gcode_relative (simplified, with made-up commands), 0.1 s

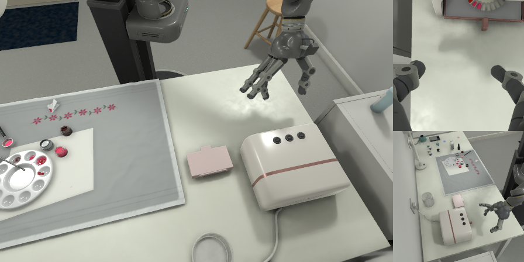R 561 -331 96, 16 -47 -87, -93 -36 2, 102, tips 0 -63 176, 30 124 157, 0 62 178, -30 124 157. Camera 353 -838 613, -7 51 -86, 99 16 2

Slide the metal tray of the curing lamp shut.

M2
